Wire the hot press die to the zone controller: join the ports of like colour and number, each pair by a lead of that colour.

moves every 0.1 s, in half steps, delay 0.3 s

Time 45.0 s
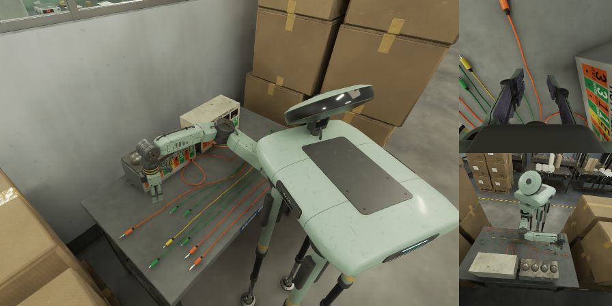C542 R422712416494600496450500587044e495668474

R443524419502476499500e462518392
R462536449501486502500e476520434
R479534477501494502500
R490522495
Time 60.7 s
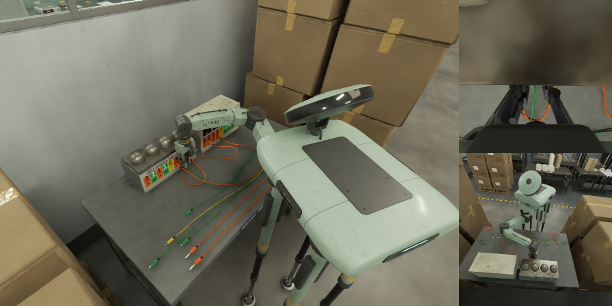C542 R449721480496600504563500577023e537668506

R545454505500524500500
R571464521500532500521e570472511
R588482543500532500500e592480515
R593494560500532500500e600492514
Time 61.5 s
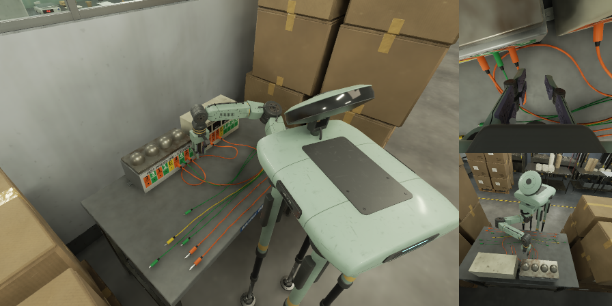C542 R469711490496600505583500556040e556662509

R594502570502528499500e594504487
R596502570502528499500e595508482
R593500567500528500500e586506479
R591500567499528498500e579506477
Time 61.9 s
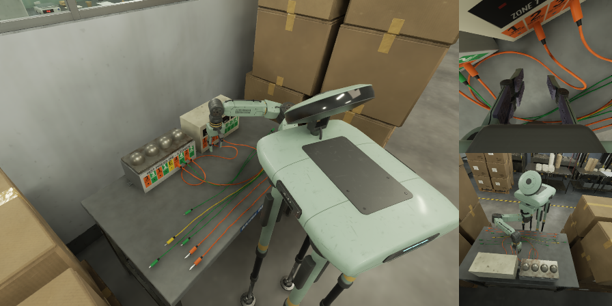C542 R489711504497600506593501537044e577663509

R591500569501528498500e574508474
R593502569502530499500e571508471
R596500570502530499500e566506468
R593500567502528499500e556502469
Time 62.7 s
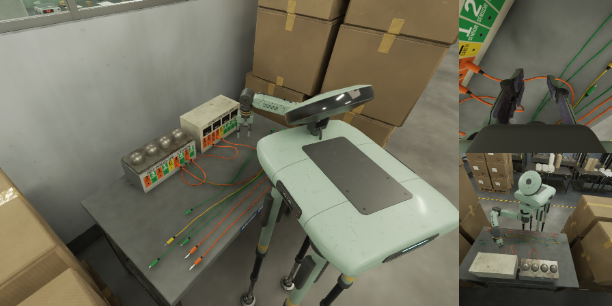C542 R528712534500600508600501496044e611667499

R594500570502528499500e527502479
R591500567502528499500e521504486
R593502569501528498500e516504489
R590506565501530498500e508502493
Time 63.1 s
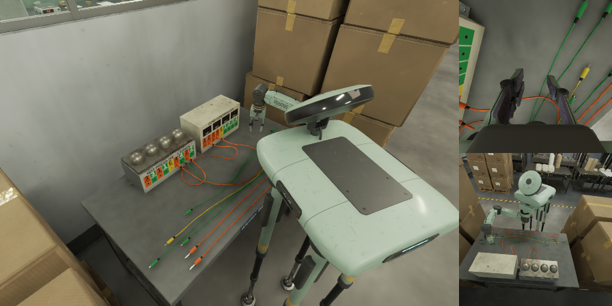C542 R548712548502600508597500475044e619668493

R585518563502534499500e507508496
R570526552502532499500e502510501
R543532533502526499500
R515530514501518498500
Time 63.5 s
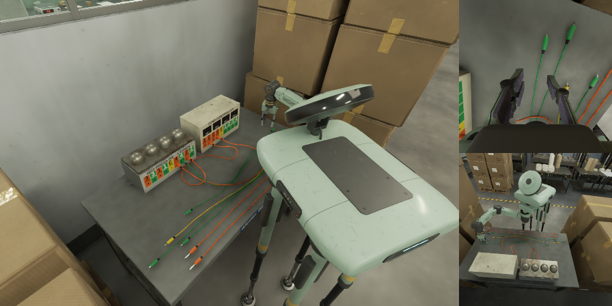C542 R568713563504600508589500455044e623669491

R501518504
R498504501502502499500
hold
hold
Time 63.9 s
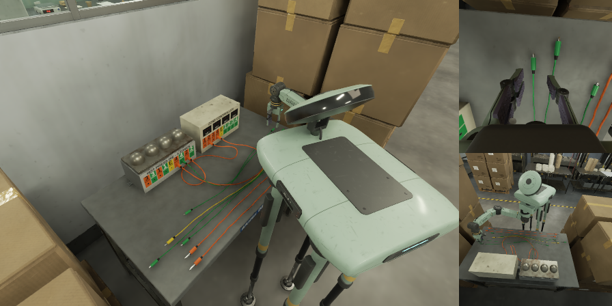C542 R576719569506600507580500440044e624672491

R498510501500500500479
R497524503
R497544505
R498554507
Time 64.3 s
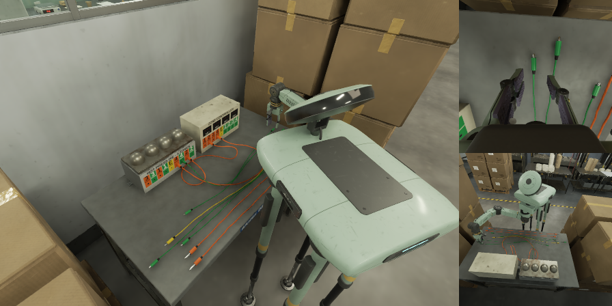C542 R576719569505600508580500440044e624672491

R499548504502500499500
R499534502502500499477
R501518502e499502502
R500508500
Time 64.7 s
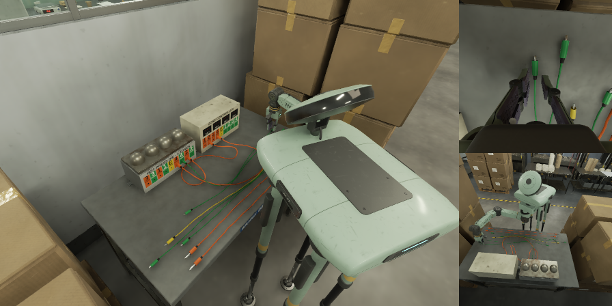C542 R575728570506600508580500440023e624677492

hold
hold
hold
R499480498499498498500
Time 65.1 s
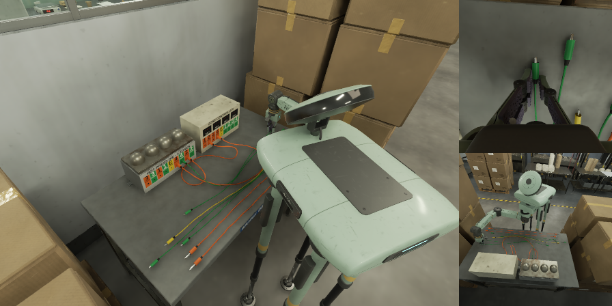C542 R575732570506599509580501440012e624678492

R499456496499494498500
R493432496500484500500
R486426496498472501500e488464501
R476440495498462501500e487470504
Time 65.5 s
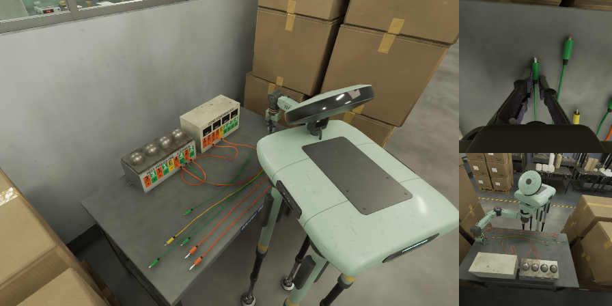C542 R575729570506599509580500441011e624678492

R465466494500460500500e489486505
R460486491500460500500e490496507
R458492492500462500500
R455494490500462500500
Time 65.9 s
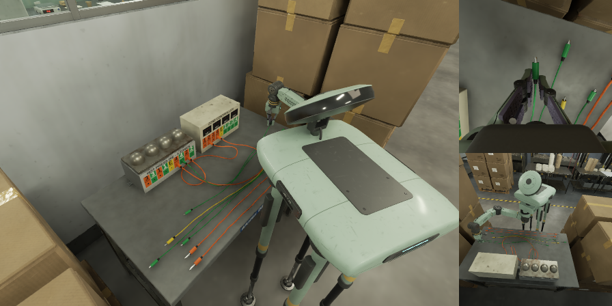C542 R571716569504600509591500460011e622671492

R455494490500462500500
R457496490500460500500
R455498490500460500500
R455498490500462500500e486502510
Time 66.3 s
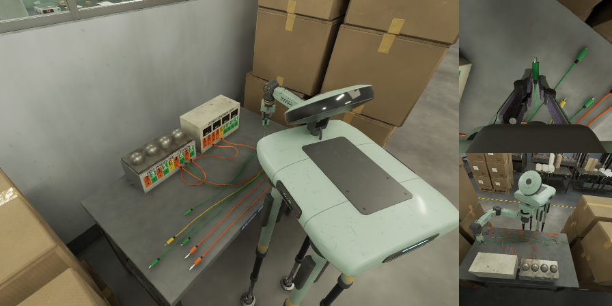C542 R562714567502599510599500487011e620671494

R455500490500460500500e484498511
R455500490500460500500e484500511
R455500490500460500500e481504514
R455502490500460500500e481506514
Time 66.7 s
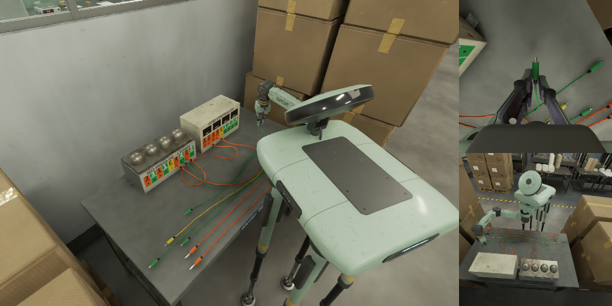C542 R553713565499599510599499516011e617672496

R455502490500460500500e481506514
R455504490500462500500
R452506493500460500500
R452514501500462500500
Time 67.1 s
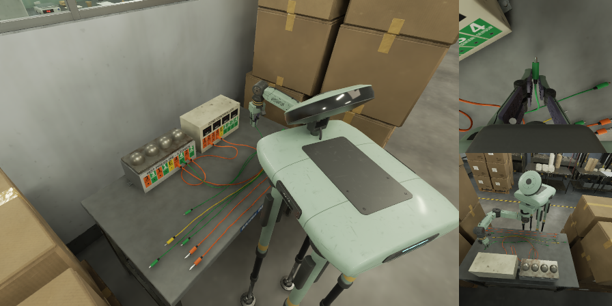C542 R543714563496599509590499544011e613673499

R450522508500462500500
R457530517500470500500
R466530520501480502500
R481518514501490502500
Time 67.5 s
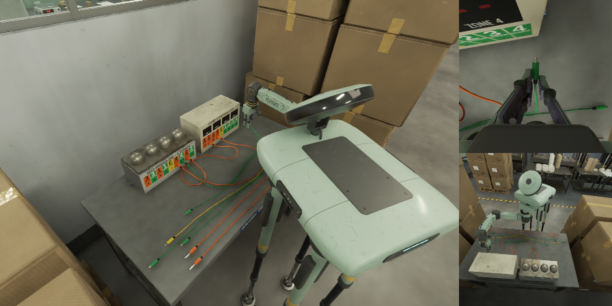C542 R533716562494600508573499568011e608675503

Re496496501
hold
hold
hold
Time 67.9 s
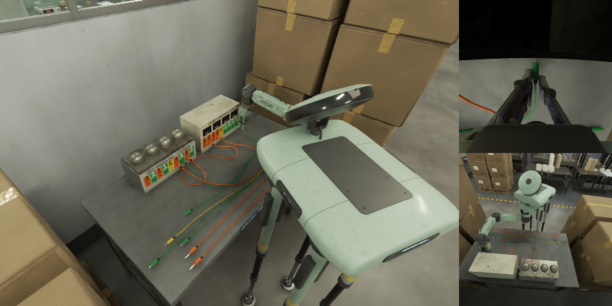C542 R527721565492599507564500577011e602679506

hold
R502500499
R502500501
hold
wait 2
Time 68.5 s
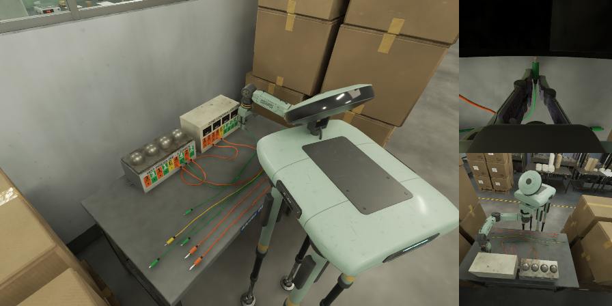C542 R527721565492599507564500577011e602678506

R496500501502498501500
R491502505505498503500
R484502511506498505500
R482502516504500507500
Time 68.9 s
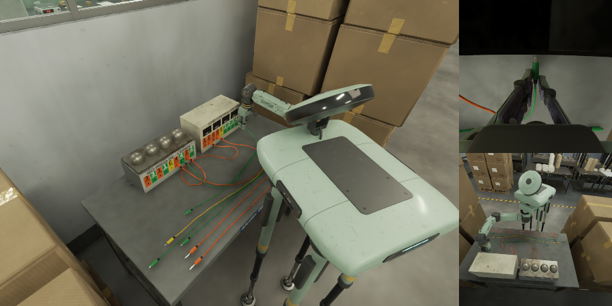C542 R527721565492599507564500577011e602678506

R483500513504500505500
R487498512504500505500
R488498510
R488498510
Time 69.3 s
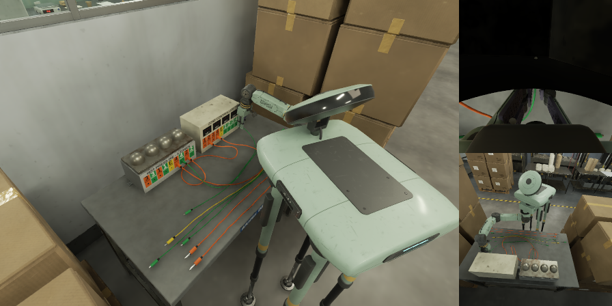C542 R525721567489599510563500578011e601679507

hold
hold
R497498503
R502498499
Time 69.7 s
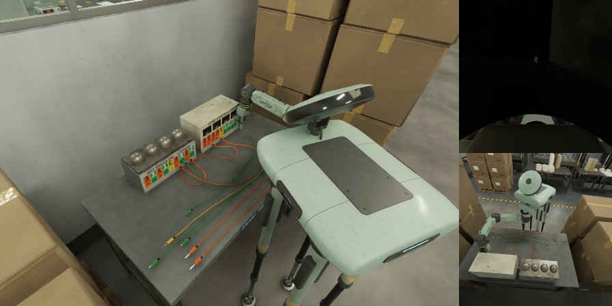C542 R524721568488599510563500578011e600679507

R503498497
hold
hold
R500500500
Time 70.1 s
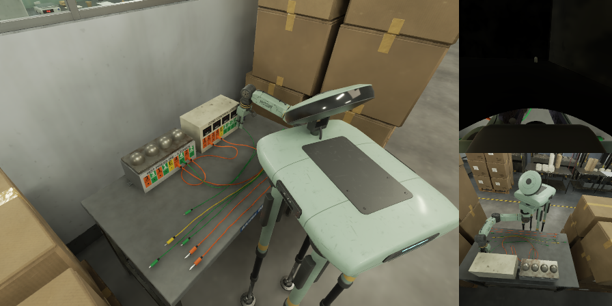C542 R524721568488599511563500578011e601680507

hold
hold
hold
R502500499500500500511
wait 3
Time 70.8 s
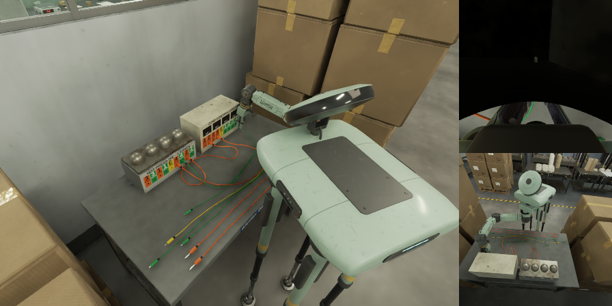C542 R524721568487599511563500578011e602680507

R500498500
R503484497500502500500
R508466493500504500500
R521456487499514498500
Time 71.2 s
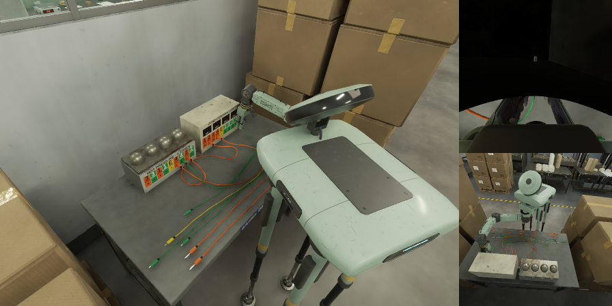C542 R524721568487599511563500578022e602680506

R537458483499526498522
R548468486498536499500e533476478
R557484494498538499500e535482477
R558496500498538499500e532490480
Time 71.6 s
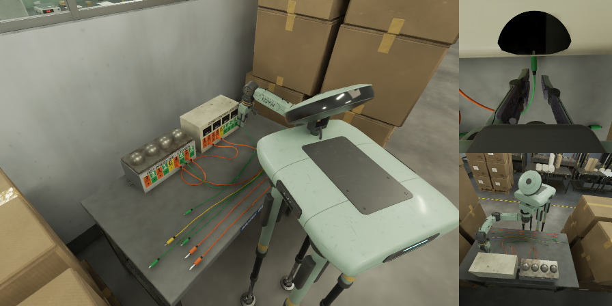C542 R527714566489599512569499573022e603677506

R557500502498536499500e530492481
R561502503498536499500
R562502505498536501500
R559502503498538501500
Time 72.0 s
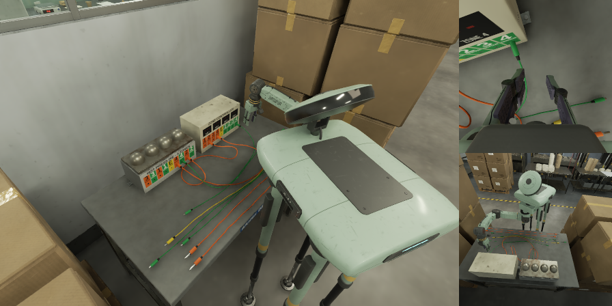C542 R539711565493599513586499551044e610673501

R557500504498538499500
R559500503499536498500e523490481
R559500503499536498500e525490478
R561500501498538501500e525494478
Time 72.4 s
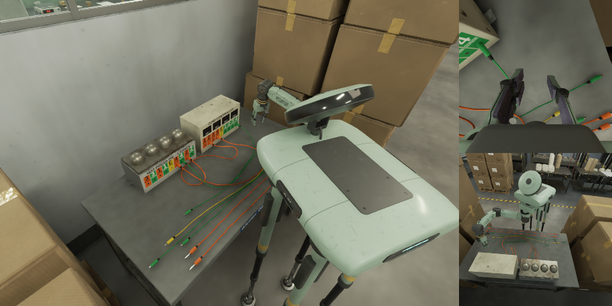C542 R552711565496599514597500526044e617673497

R559502501498538501500e522496481
R559502503498538501500
R559500503498536501500
R559500503498536501500
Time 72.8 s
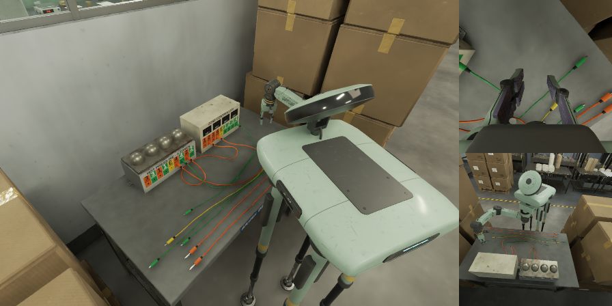C542 R565711566500599513600500499044e622672493

R559500503498536499500
R559502501498538499500e514494483
R559506501498538501500e514492483
R551514504498536501500
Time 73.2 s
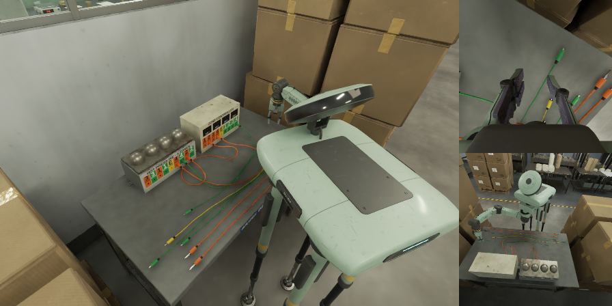C542 R577711567503599511596500472044e626672489

R543522504500536500500
R526530503500530500500
R513530502500520500500
R505520503500510500500
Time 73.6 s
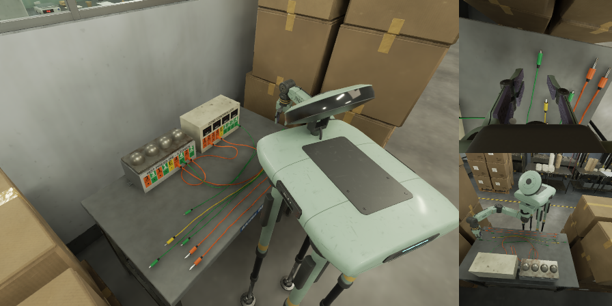C542 R589714568506599508585500447044e629671486

R500510500
hold
R500500500500500500500
R500500500500500500479
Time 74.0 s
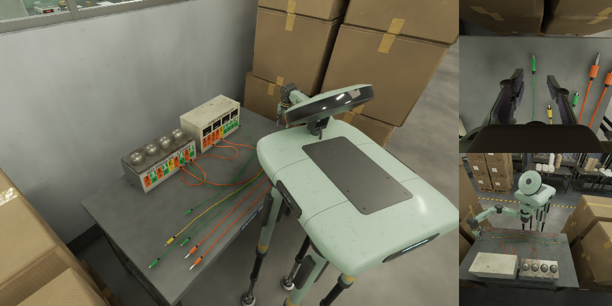C542 R592719568506600508577500436044e630674485

R499508502
R499520502
R499540504
R500556506500502500500e503524503
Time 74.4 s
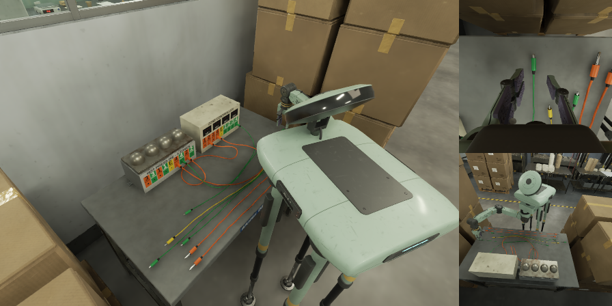C542 R592719568506599508577500436041e631674485

R500552506e502520501
R499538502500500500477e501512502
R500520500e502510499
R500510500
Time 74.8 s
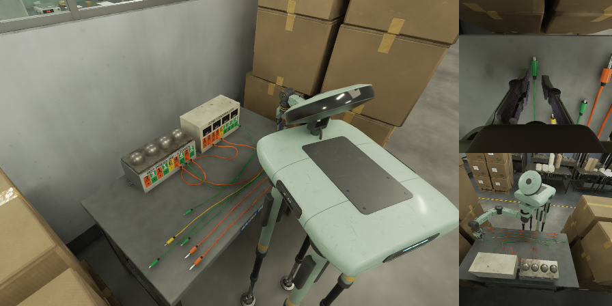C542 R591728569507600507576500435023e631678486

hold
hold
hold
R502482499
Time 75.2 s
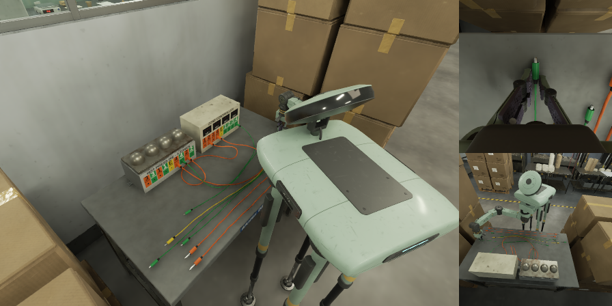C542 R591732569506600508576500435012e631680486

R499460498500496500500
R493430496500484500500
R484414494500472500500e490458501
R471414492500466500500e486454502
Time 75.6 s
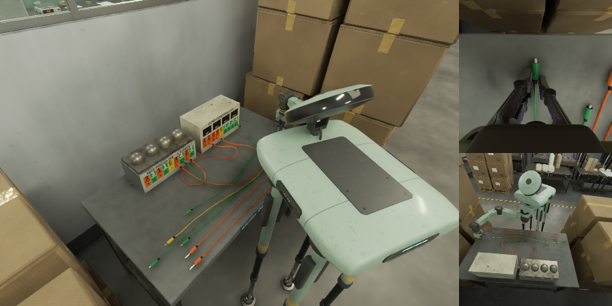C542 R591729569506600508577500436011e631680486

R457426488500464500500
R447440484498462501500
R445448483498462501500
R442458480500462500500
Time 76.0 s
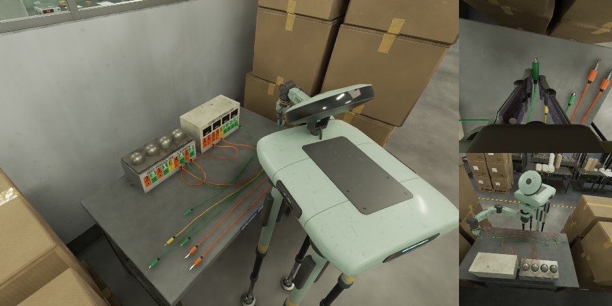C542 R587713568504599509588500452011e629672486

R438466481500462500500e482480509
R438478481500462500500
R436484479500462500500
R434494480500462500500
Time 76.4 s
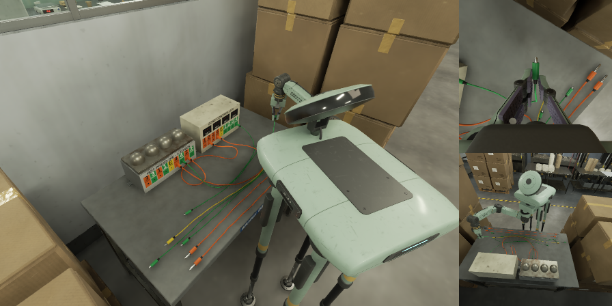C542 R575702564502599510598500479011e626668488

R434502480498464501500
R429512479498464501500e478504519
R429518477500462500500
R429524477500462500500
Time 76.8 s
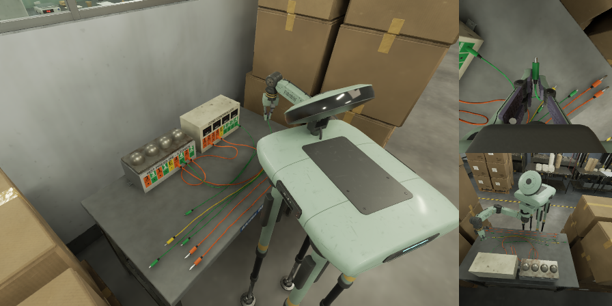C542 R561699559500599510600500507011e622666491

R426530476501462502500
R424532476501462502500e474520524
R424532476500464500500e469514524
R427532478500464500500e466514525
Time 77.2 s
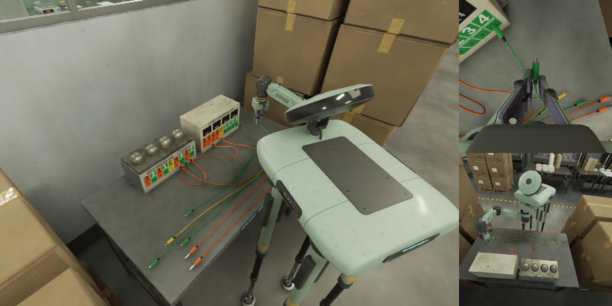C542 R546704554497600509594499534011e617668495

R426536482500462500500e460520528
R427540492500462500500e457524529
R432544501500464500500e456524528
R449540511501472502500e464522521
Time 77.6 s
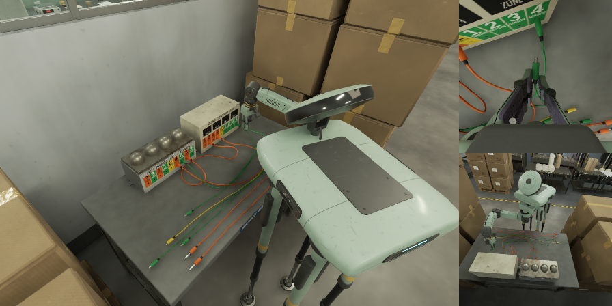C542 R530711549495600508581499558011e610672501

R465530516501482502500
R485516513500492500500
R493506506500496500500
hold
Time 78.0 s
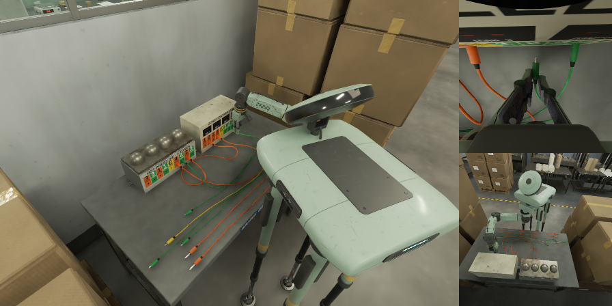C542 R517719550493600507565500576011e601677506

hold
hold
R496500501
R491500505501500502500
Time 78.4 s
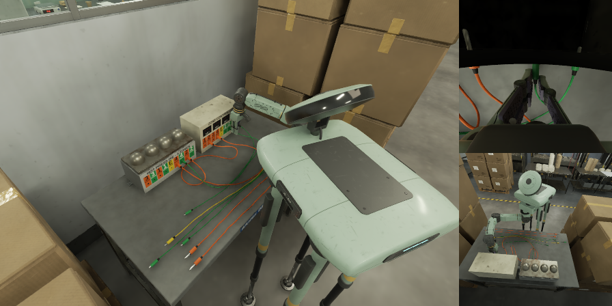C542 R516721551493600506563500578011e599678507

R484500511504500505500
R484500515509500510500
R485500513509500510500
R485498513
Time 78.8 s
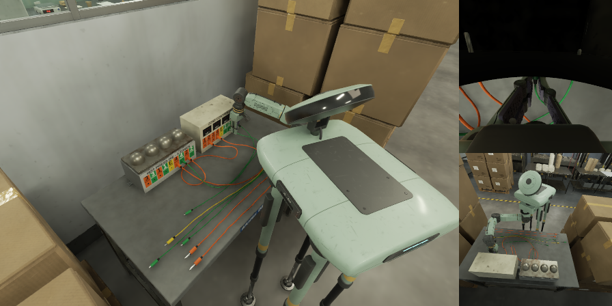C542 R514721552492599507563500578011e598678508

R487496512504502505500
R487496512
R487498512
hold
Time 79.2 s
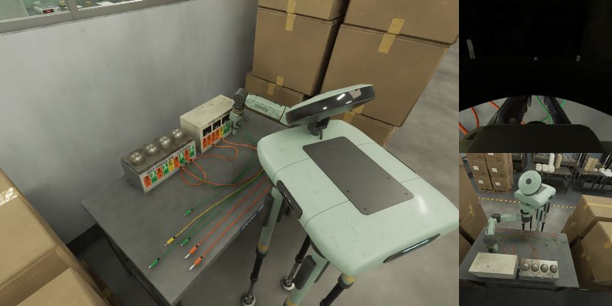C542 R513721553488599509563500578011e599680508

hold
R497496503
R502498499
R503496497
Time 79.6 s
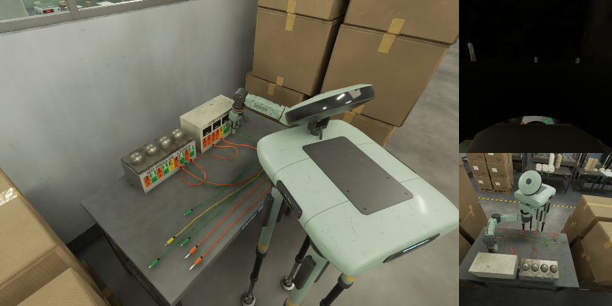C542 R512721554488599510563500577011e598680508

hold
hold
R500500500
hold
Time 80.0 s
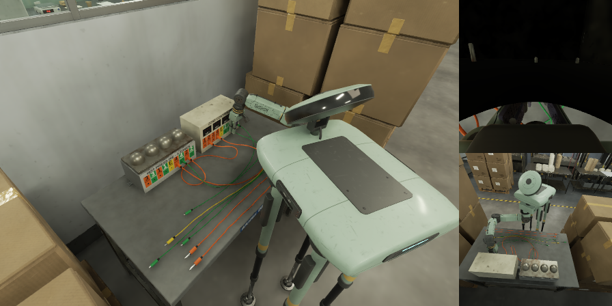C542 R512721554486598511564500577011e599680508

hold
hold
R502498499500500500511
hold
hold
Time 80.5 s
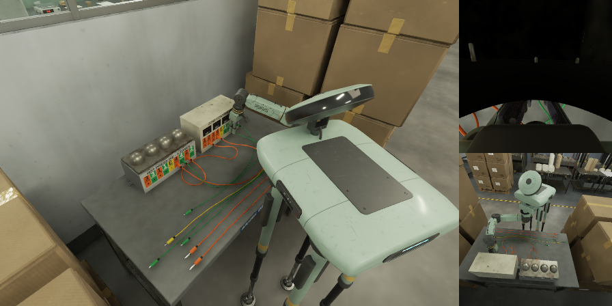C542 R512721554486598511563500577011e600681508

hold
R501494498
R507472494
R508456479500496500500
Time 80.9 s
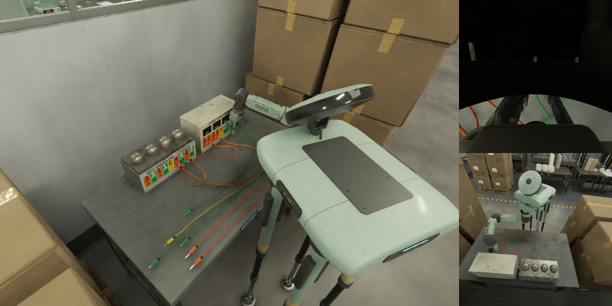C542 R512721554486598511563500577022e600680507

R505452444499488498500
R493462412499480498522e517478489
R476480397499474498500e508484493
R462496392497470497500e492494502
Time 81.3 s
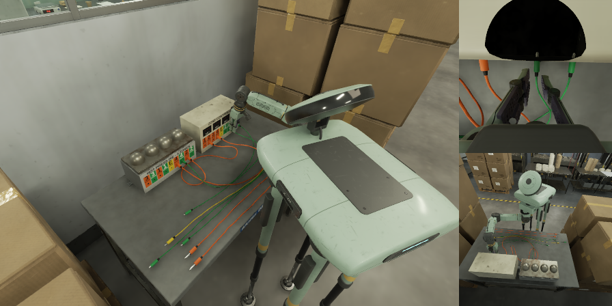C542 R514715551486598511562500579022e601678507

R456502392497468497500e479498508
R453502391497466497500e472494510
R455500390497466497500
R456502392497468497500
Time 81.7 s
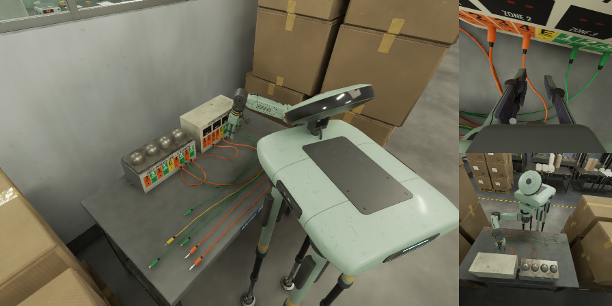C542 R508711529486599508546499589038e602675505

R456502392498468499500
R456502392498468499500e450490515
R455502390497468497500e437484514
R455502390499468496500e427482513
